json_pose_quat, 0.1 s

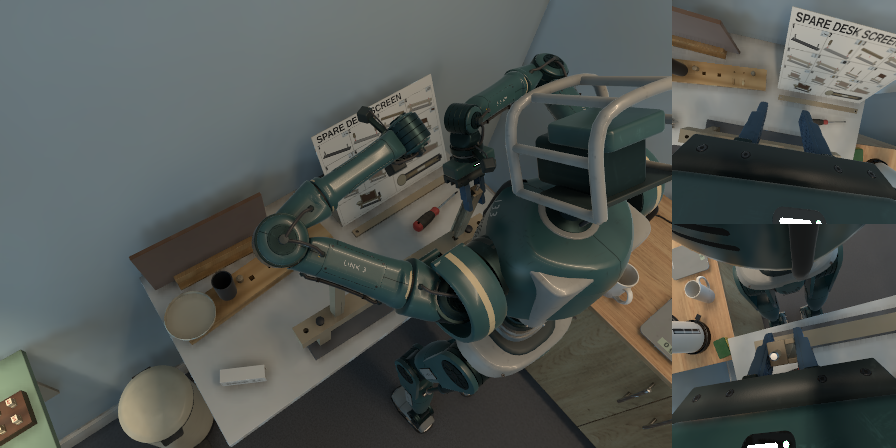R 216 -34 313, -50 1 -87, 2 100 0, 27. L 388 138 393, 43 -1 -90, -2 -100 0, 45. Base. Camera -98 569 1220, 42 -29 -86, -56 -83 0
{"right": {"position": [0.216, -0.034, 0.313], "rotation": [0.258, -0.012, -0.966, -0.003], "gripper": 0.027}, "left": {"position": [0.388, 0.138, 0.393], "rotation": [0.002, 0.975, -0.011, 0.222], "gripper": 0.045}, "base": [0.000, 0.000, 0.000]}

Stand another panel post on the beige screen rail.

{"right": {"position": [0.216, -0.034, 0.305], "rotation": [0.258, -0.016, -0.966, -0.004], "gripper": 0.001}}
